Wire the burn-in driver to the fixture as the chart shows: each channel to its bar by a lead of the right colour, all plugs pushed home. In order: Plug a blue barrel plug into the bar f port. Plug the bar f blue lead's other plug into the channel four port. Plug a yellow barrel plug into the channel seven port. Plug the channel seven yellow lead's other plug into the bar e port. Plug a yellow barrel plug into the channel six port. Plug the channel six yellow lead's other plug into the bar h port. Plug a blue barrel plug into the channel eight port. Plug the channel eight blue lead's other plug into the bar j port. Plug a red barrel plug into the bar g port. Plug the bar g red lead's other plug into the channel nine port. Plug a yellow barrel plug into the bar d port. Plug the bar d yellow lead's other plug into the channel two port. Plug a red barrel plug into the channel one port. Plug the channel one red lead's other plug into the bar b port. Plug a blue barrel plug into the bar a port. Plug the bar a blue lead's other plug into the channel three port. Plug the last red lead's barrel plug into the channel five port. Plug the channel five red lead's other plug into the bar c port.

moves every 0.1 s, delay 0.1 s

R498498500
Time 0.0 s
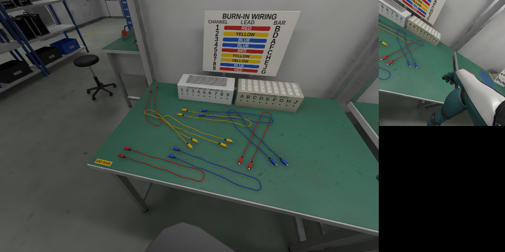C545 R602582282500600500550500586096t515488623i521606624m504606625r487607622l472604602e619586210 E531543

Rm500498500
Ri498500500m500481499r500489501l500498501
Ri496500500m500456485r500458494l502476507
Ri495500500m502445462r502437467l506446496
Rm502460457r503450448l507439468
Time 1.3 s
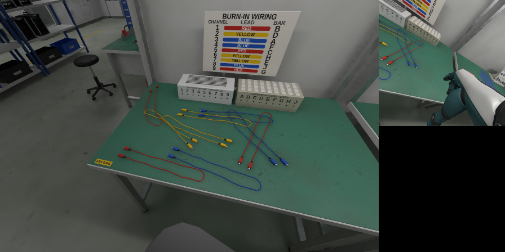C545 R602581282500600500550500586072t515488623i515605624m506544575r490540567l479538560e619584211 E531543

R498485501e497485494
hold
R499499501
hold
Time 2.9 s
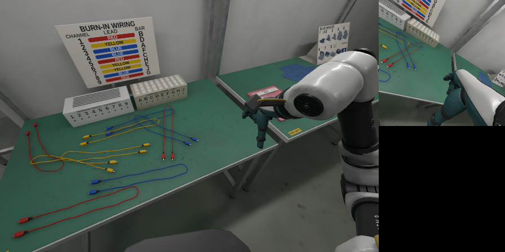C546 R538582340500600500473500596072t515488623i515606624m506544575r490540566l479539560e600587301 E485544

E449502
hold
hold
hold
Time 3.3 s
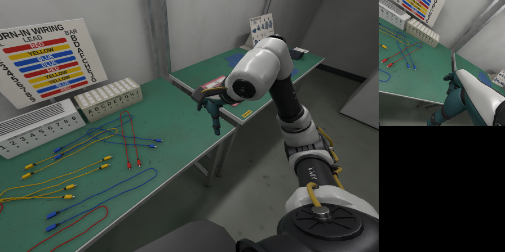C546 R519582344500600500457500590072t515488623i515606624m506544575r490540566l479539560e587587317 E475544

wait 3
B500500501
B502501507
B504502518
B506504530
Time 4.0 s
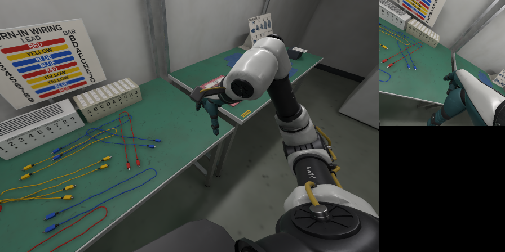C546 R519582344500600500457500590072t515488623i515606624m506544575r490540566l479539560e585587318 E475544

B509505541
B511506551
B513507560
B514508567
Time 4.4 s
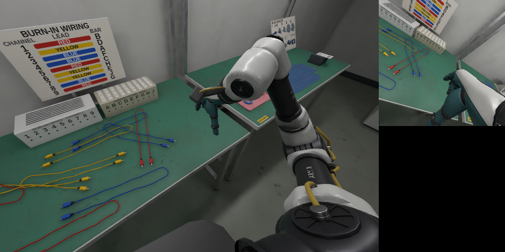C546 R519582344500600500457500590072t515488623i515606624m506544575r490540566l479539560e583587319 E475544

B515509573
B516510578
B516511579
B517511581
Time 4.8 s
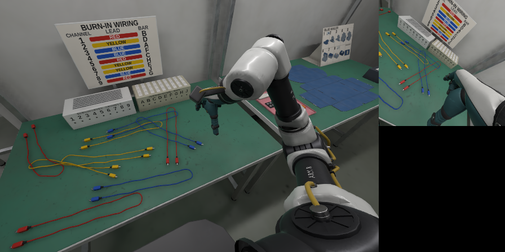C546 R519582344500600500457500590072t515488623i515606624m506544575r490540566l479539560e582587320 E475544

B516510579
B516509575
B515509570
B514508565
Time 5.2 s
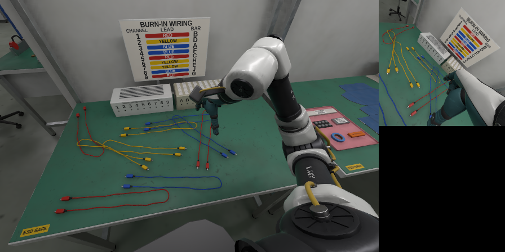C546 R519582344500600500457500590072t515488623i515606624m506544575r490540566l479539560e584586319 E475544

B511507555
B510506548
B508504537
B505503526
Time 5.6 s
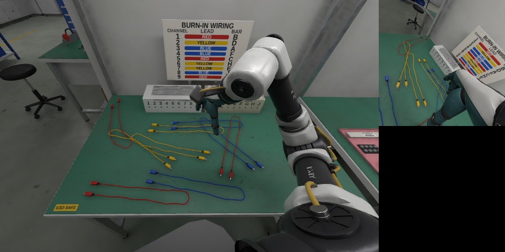C546 R519582344500600500457500590072t515488623i515606624m506544575r490540566l479539560e586586318 E475544

B502502513
hold
hold
hold
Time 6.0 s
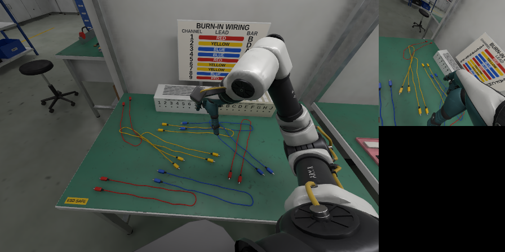C546 R519582344500600500457500590072t515488623i515606624m506544575r490540566l479539560e587586317 E475544

hold
hold
hold
hold
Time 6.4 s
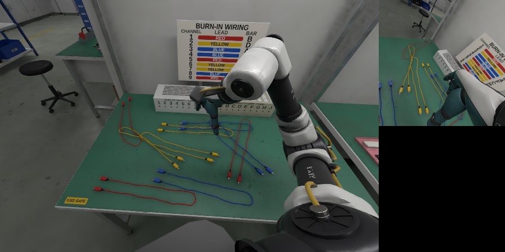C546 R519582344500600500457500590072t515488623i515606624m506544575r490540566l479539560e587587317 E475544

hold
hold
R498498499500500501500
R497499498499501502500
R495499498498501503500
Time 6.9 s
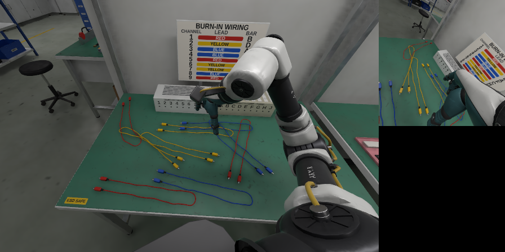C546 R518582344498600499458500591072t515488623i515606624m506544575r490540566l479539560e587586317 E475544

R494499497497502504500
R492499497496502506500
R491499496496503507500
R490498496495504508500
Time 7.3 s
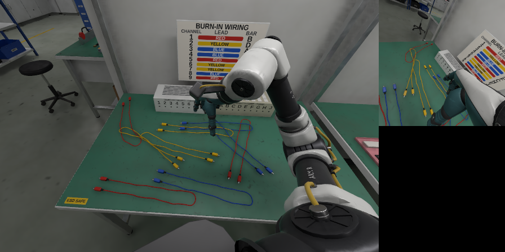C546 R516582343491599494460502592072t515488623i515606624m506544575r490540566l479539560e587587316 E475544

R488498495493505510500
R487498495492505511500
R486498494491506513500
R485497494489507514500
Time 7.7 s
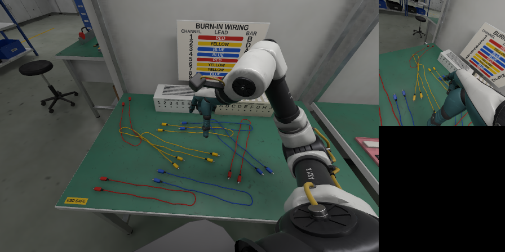C546 R511582341476596485466506594072t515488623i515606624m506544575r490540566l479539560e587588316 E475544

R485496493488508515500
R484494493486508516500
R484493493485509516500
R483491493483510517500
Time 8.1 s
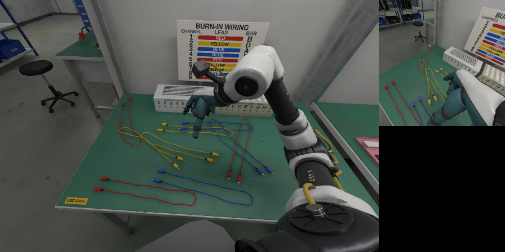C546 R504580338455585472474518595072t515488623i515606624m506544575r490540566l479539560e588589314 E475544

R482490494481511518500
R483489495478512519500
R484487495476512519500
R485485497474513519500
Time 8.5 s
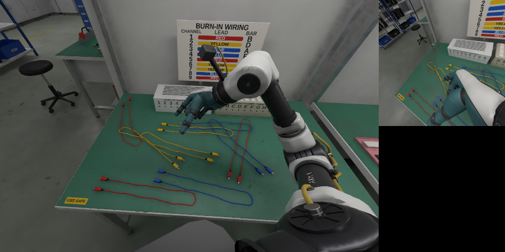C546 R497576335431561460482539590072t515488623i515606624m506544575r490540566l479539560e589591312 E475544

R486483498472514520500
R488482501470515520500
R490480503468515520500
R491479506466515519500
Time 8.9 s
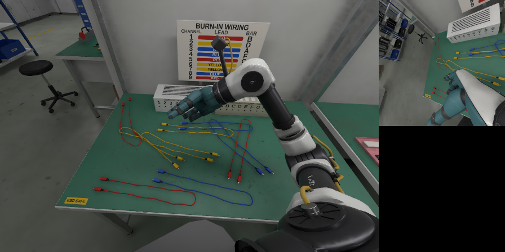C546 R492568336412523459484568571072t515488623i515606624m506544575r490540566l479539560e590593310 E475544

R493479509463515520500
R496480513461515520500
R499481517459515519500
R502482520457515519500
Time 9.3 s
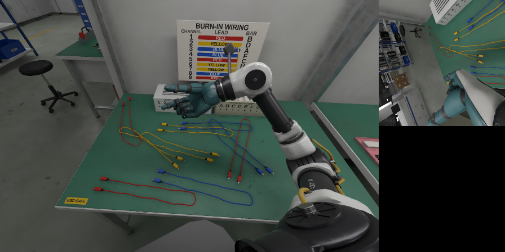C546 R490558342404480478474591532072t515488623i515606624m506544575r490540566l479539560e591595308 E475544

R504484522456514519500
R507486525454513520500
R509488528453513520500
R512491531452512521500
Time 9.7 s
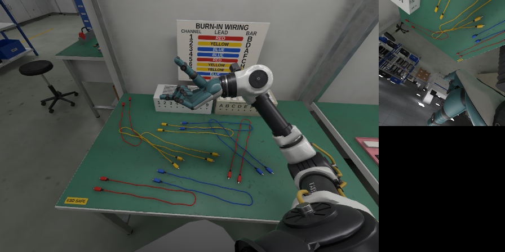C546 R493552353413454517452586481072t515488623i515606624m506544575r490540566l479539560e592597305 E475544

R513495531452511521500
R515498531451510522500
R515500530451508522500
R515503529451507523500
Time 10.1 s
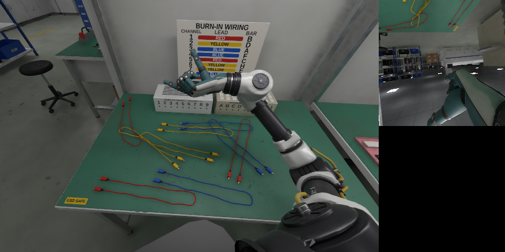C546 R500551368431458559428542445072t515488623i515606624m506544575r490540566l479539560e593599302 E475544

R514504526452506524500
R513505524454505525500
R513505522455504527500
R512504520456503529500
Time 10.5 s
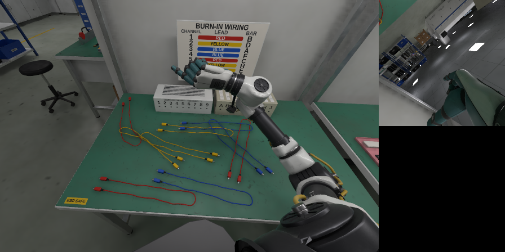C546 R506555379445485582421478443072t515488623i515606624m506544575r490540566l479539560e592602299 E475544

R511504518458502531500
R510502518459501533500
R510501519459501536500
R512499521459502539500
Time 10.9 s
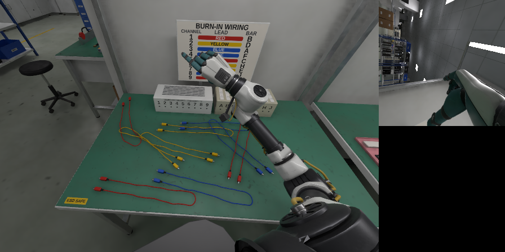C546 R512558388446514583449416481072t515488623i515606624m506544575r490540566l479539560e588607297 E475544

R515500523461504541500
R517503525464506539500
R518509527467508536500
R517514528470509531500
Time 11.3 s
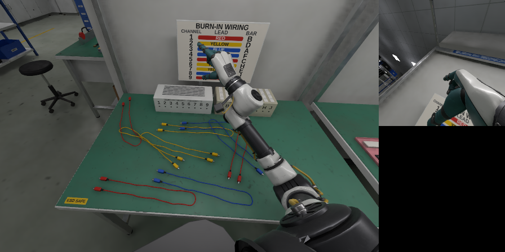C546 R519560397443525578492403525072t515488623i515606624m506544575r490540566l479539560e582612296 E475544

R514520527472509525500
R511525525474509520500
R508531522474509516500
R505534518475508512500
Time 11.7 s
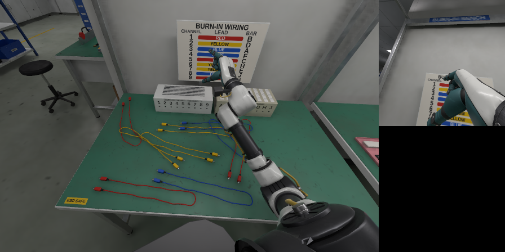C546 R524572407442536573524422557072t515488623i515606624m506544575r490540566l479539560e573616297 E475544

R502537514475506509500
R498538510476504506500
R494539506477501503500
R491538502478499501500
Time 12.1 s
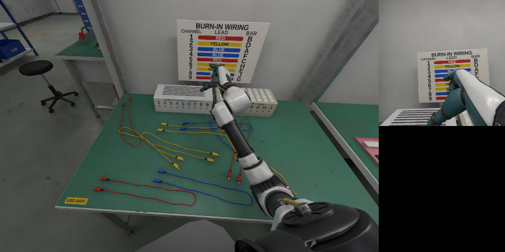C546 R523588412442553562534447578072t515488623i515606624m506544575r490540566l479539560e567617298 E475544

R489536499479497499500
R487533495480496498500
R486530493482494497500
R486527491483493497500
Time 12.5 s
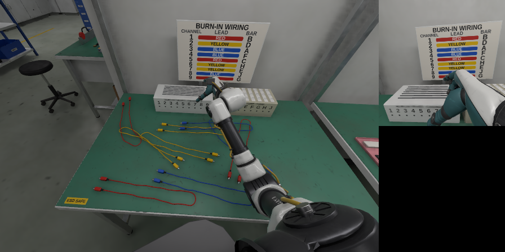C546 R519603410440568542529470591072t515488623i515606624m506544575r490540566l479539560e562618300 E475544

R486524490485492497500
R486520488487492497500
R486518488489492497500
R487515488490492497500
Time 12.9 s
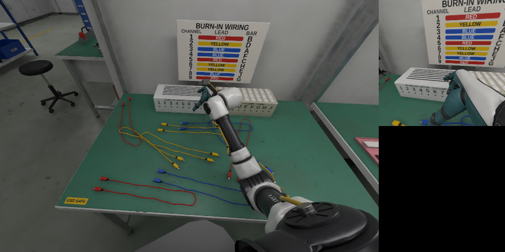C546 R513613406440577522518486597072t515488623i515606624m506544575r490540566l479539560e559617302 E475544

R488512488491492497500
R490509489492493498500
R492507491494494498500
R494505492496495499500
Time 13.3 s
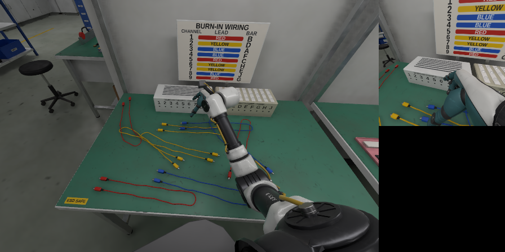C546 R510618401441580507508497600072t515488623i515606624m506544575r490540566l479539560e557617303 E475544

R495503493497496499500
R497501495498497499500
hold
hold
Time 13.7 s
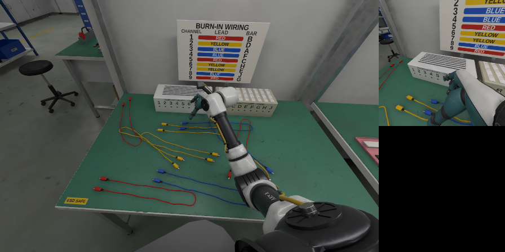C546 R508619399442581502504500600072t515488623i515606624m506544575r490540566l479539560e556616304 E475544

R499498499
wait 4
R499497498
R499496497
hold
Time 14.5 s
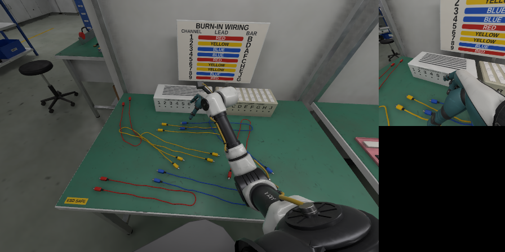C546 R508619399442581502504500600072t515488623i515606624m506544575r490540566l479539560e556616304 E475544

R499498498
hold
hold
R500509503500499500500t500509502i500492502
R500521506501498501500t500512501i500489501
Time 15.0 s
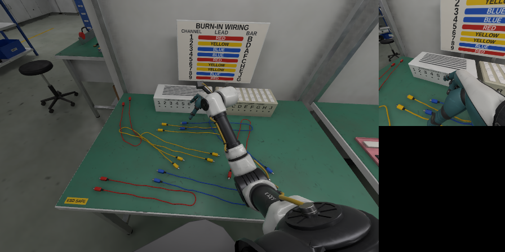C546 R508619399442581502504500600071t515488623i515605624m506544575r490540566l479539560e556617304 E475544

R500532508501498501500t500513501i500487501
R500533508t500511500i500489500
R500527505500500500500t500511500i500488500
R499519501499500500500t500511500i500488500
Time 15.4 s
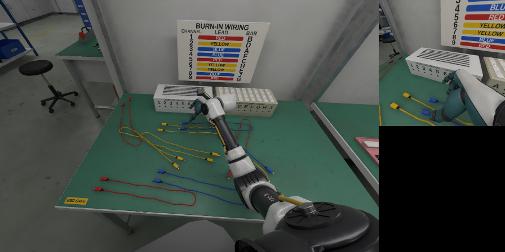C546 R508631403441581501501499600047t515504625i515589625m506544575r490540566l479539560e555618302 E475544

R499508499t500511500i500488500
Rt500510500i500488500
Rt500509500i500495500
Rt500508500i500495500
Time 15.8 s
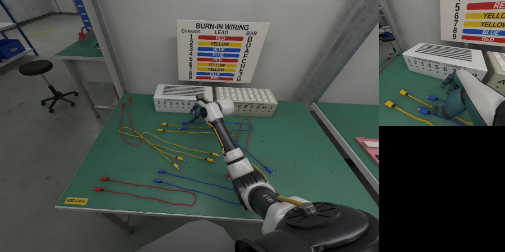C546 R508635403441581501501500600026t515517625i516573626m506544575r490540566l479539560e555618302 E475544

Rt500502499i500494499m500500499l500500499
Rt501513497i502482496m500500497r500500497l500500498
Rt500505499i500495499m500500499r500500499l500500499
Rt501513498i501491498m500500498r500500498l500500498
